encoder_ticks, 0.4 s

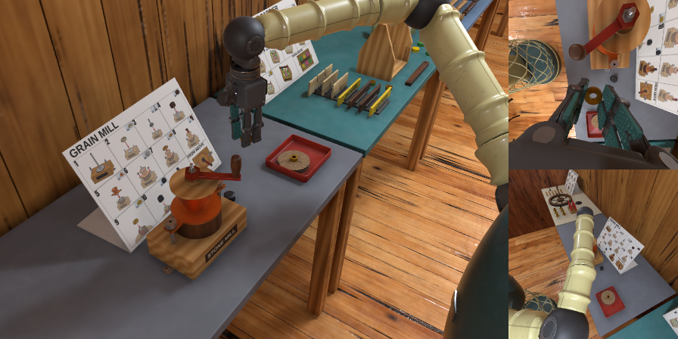R joints 133 44 63 102 -59 -89 -4, 701 -208 293, -1 0 -100, 82 -58 -1, 26. Torso joints 558. Base. Camera 398 615 903, 25 -73 -63, -95 -33 0
3564,2546,2760,3208,1371,1035,1997,26,558,0,0,2048

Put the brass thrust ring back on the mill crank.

3538,2429,2785,3065,1404,1015,1976,1,557,0,0,2048
